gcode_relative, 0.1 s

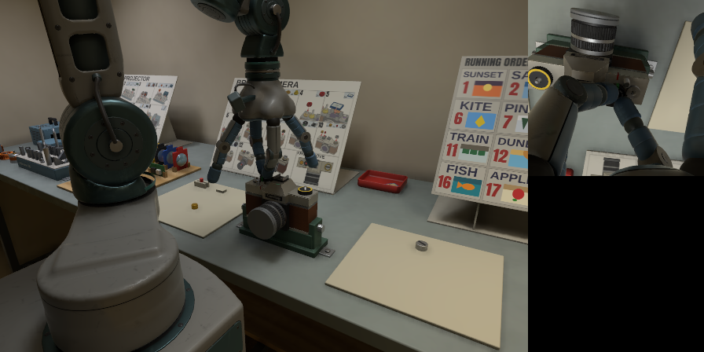R 392 41 143, 0 0 -100, 55 83 0, 1, tips 0 -10 157, 98 0 156, 0 10 157, -98 0 155. Base. Camera -90 -313 350, 75 56 -35, 59 -81 -3

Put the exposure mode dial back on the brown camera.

G91 G1 X0.1 Y0.0 Z-0.3 A0.0 B0.0 C0.0 S0.0
